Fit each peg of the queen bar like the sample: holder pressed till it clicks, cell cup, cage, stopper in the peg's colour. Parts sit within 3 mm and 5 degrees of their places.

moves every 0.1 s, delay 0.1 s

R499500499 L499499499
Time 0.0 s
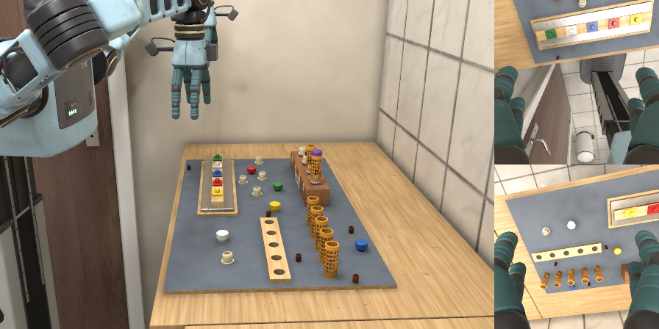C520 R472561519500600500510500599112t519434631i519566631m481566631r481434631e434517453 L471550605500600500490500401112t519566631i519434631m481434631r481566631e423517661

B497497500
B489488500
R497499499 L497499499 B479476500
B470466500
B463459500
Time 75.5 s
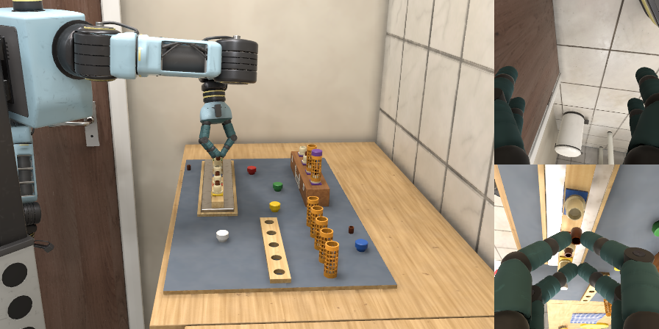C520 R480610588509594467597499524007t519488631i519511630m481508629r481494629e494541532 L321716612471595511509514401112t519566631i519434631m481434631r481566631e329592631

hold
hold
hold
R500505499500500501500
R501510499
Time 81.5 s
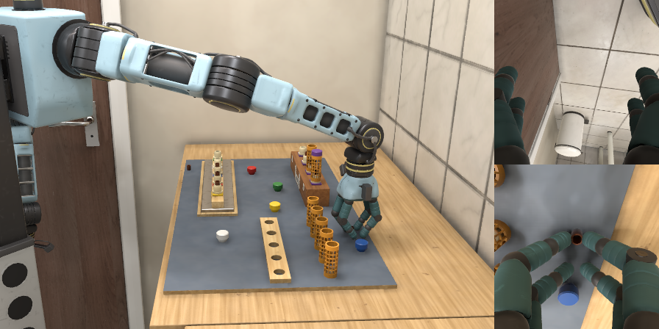C520 R560631519500600500597500524009t519488631i519513630m481511630r481489630e493546498 L321716612471595511509514401112t519566631i519434631m481434631r481566631e329592630

Rt500504499
R499497500
R498489500
R496479502i500494498
R491466508500497499500
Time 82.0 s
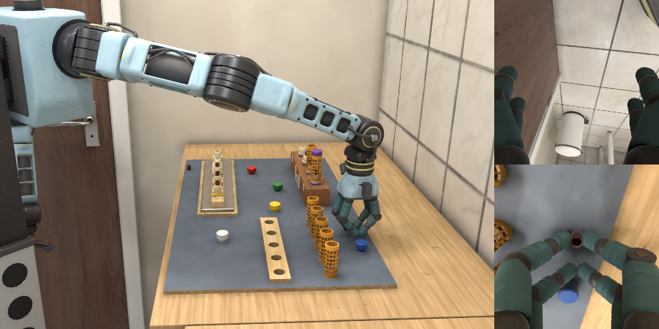C520 R560629519500600500597500524007t519488631i519512630m481507628r481493628e493545498 L321716612471595511509514401112t519566631i519434631m481434631r481566631e329592630

R484457516500493499500
R475458527500489500500
R468466536500486500500
R463477543500485501500
R460486546500484501500
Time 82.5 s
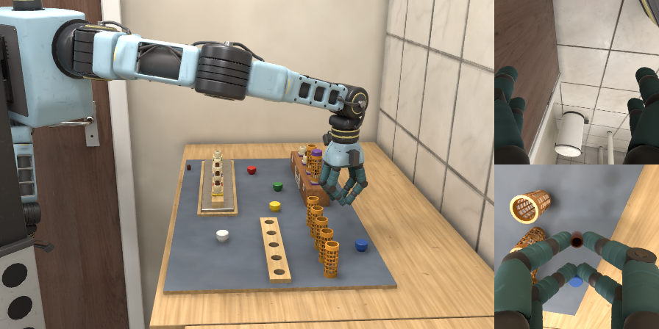C520 R552614529501600500593499536007t519489630i519512630m481507628r481493628e490538488 L321716612471595511509514401112t519566631i519434631m481434631r481566631e329592630

R458493547500484501500
R457496547500484501500
R457499547500484501500e505497509
R457500548500484500500
R457500548500484500500
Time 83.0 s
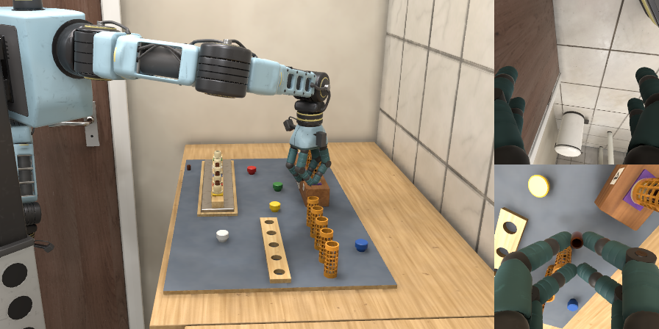C520 R534611548501600500582500557007t519489630i519512630m481507628r481493628e490537488 L321716612471595511509514401112t519566631i519434631m481434631r481566631e329592630

R457500548500484501500
R458500547500484501500
R458500548501484501500
R458500548501484500500
R457500548501485500500
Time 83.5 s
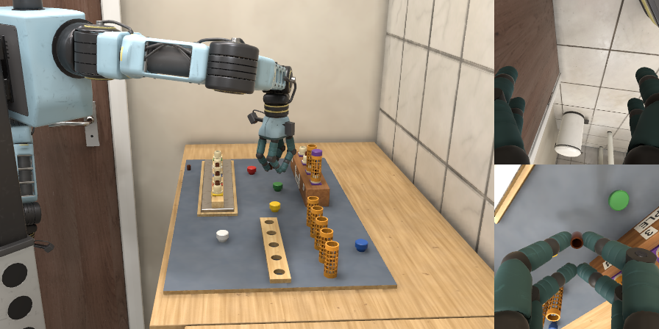C520 R516612569501600500566500575007t519489630i519512630m481507628r481493628e493538497 L321716612471595511509514401112t519566631i519434631m481434631r481566631e329592630

R457500548500485500500e507502537
R457500547500485501500e506499541
R457500548500484501500
R458499548501484500500
R458499547501484500500
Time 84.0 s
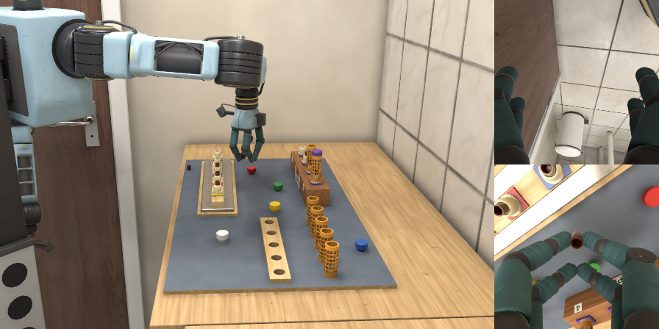C520 R497612590500600499547500588007t519489630i519512630m481507628r481493628e496539514 L321716612471595511509514401112t519566631i519434631m481434631r481566631e329592630

R460499544501485500500
R466500536501488501500
R475500526501491500500
R486500514
hold
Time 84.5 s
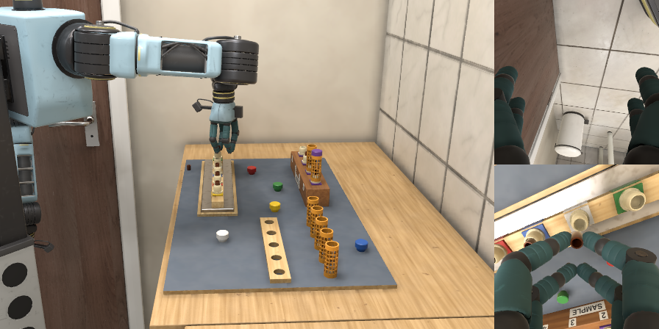C520 R483612606500600500529500596007t519489630i519512630m481507628r481493628e494541531 L321716612471595511509514401112t519566631i519434631m481434631r481566631e329592630

hold
R500499499
hold
hold
hold
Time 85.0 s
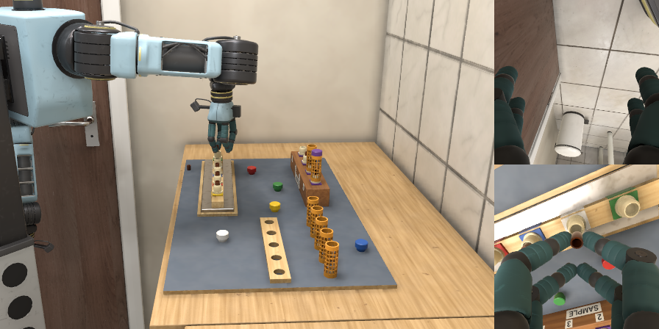C520 R482612607501600500529499596007t519489630i519512630m481507628r481493628e494541533 L321716612471595511509514401112t519566631i519434631m481434631r481566631e329592630

R500500499
R500500498
hold
hold
hold
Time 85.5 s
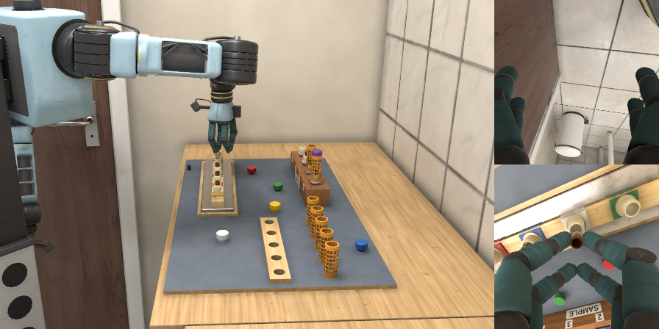C520 R482612607501600501529499596007t519489630i519512630m481507628r481493628e494541532 L321716612471595511509514401112t519566631i519434631m481434631r481566631e329592630

R498499499496500494500
R496498500492500489500
R496497501492500489500
hold
R499499499
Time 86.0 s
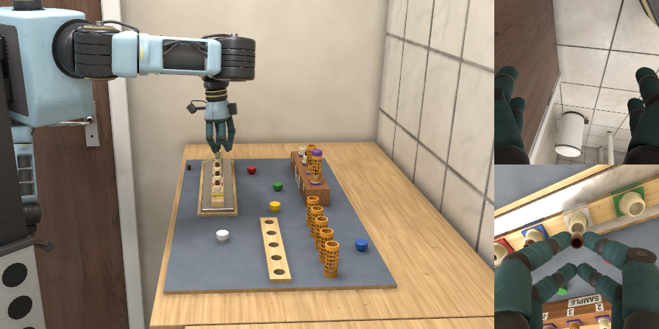C520 R482612607511599493529503596007t519489630i519512630m481507628r481493628e493540537 L321716612471595511509514401112t519566631i519434631m481434631r481566631e329592630

hold
hold
hold
R499506500e499500503
R499511500e499500503
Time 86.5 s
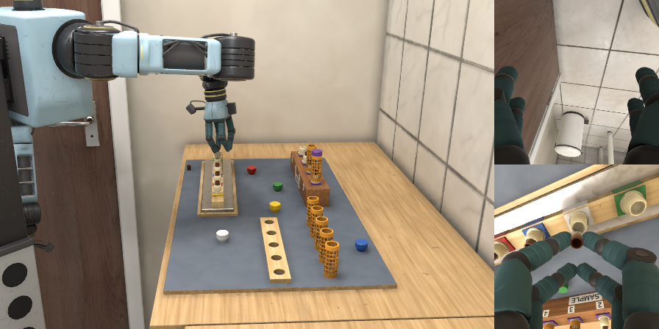C520 R482612607512599493529504596007t519489630i519512630m481507628r481493628e492540538 L321716612471595511509514401112t519566631i519434631m481434631r481566631e329592630

R499513500e498504505
R500511499
R500508499
R499506499
R499503499
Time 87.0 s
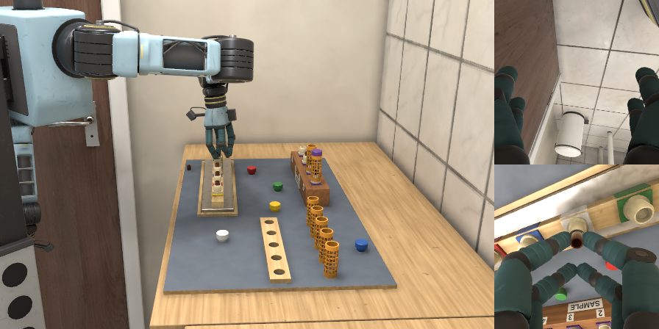C520 R482616607512599493529504596007t519489630i519512630m481507628r481493628e492541539 L321716612471595511509514401112t519566631i519434631m481434631r481566631e329592630

hold
hold
hold
R500499499t500502499i500497499m500499500r500501500
R500498499t500499500i500499500m500499500r500499500
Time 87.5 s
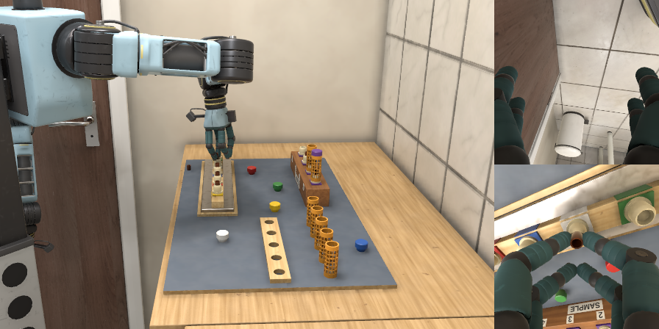C520 R482617607512599493529504596007t519489630i519512630m481507628r481493628e492542539 L321716612471595511509514401112t519566631i519434631m481434631r481566631e329592630

Rt500498500i500502500m500502500r500498500
Rt500496500i500504500m500505500r500496500
Rt500490500i500511500m500511501r500489501
R499498499i500509501m500512502r500488502
R497492500500503500500m500510502r500490502
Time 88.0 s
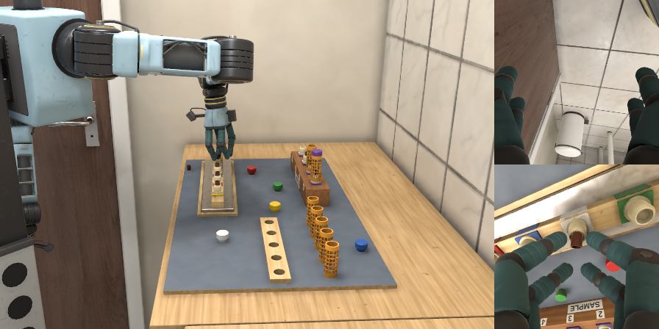C520 R482617607512599493529504596022t519481631i519519630m481514629r481486629e492541539 L321716612471595511509514401112t519566631i519434631m481434631r481566631e329592630

R494485501501507500500t500497500m500507501r500493501
R486484505502518501500m500504501r500496501
R478488509502529502500
R472493512503536503500
R469496514503539503500r500499500e493503517
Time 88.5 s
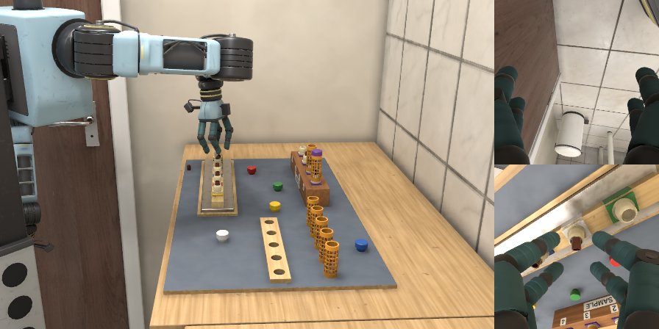C520 R477612609509599492550502586030t519476631i519523631m481523631r481477631e491541540 L321716612471595511509514401112t519566631i519434631m481434631r481566631e329592630

R468499514504539503500e493503516
R468501514505539502500
R469506514505539502500
R470512513505539501500
R474521510505538501500
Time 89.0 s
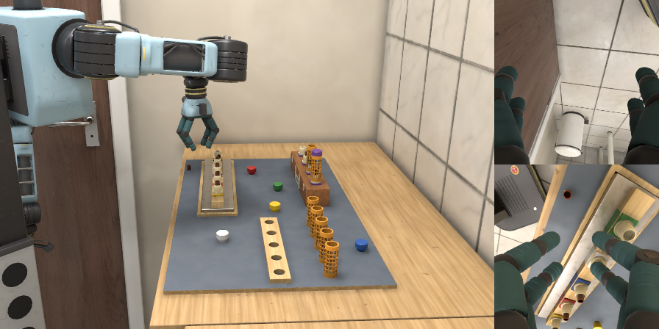C520 R463613616502600495590501544030t519476631i519523631m481523631r481477631e488543547 L321716612471595511509514401112t519566631i519434631m481434631r481566631e329592630

R479527508505536500500
R486528504504525500500
R493525501e495511504
R497516500
R499508499
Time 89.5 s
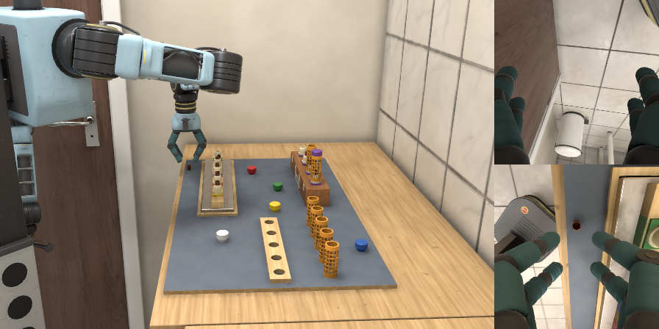C520 R456624619501600500600499507030t519476631i519523631m481523631r481477631e485550550 L321716612471595511509514401112t519566631i519434631m481434631r481566631e329592630

hold
hold
hold
R501510499t500511500i500489500m500489500r500511500
R502519500500500501500
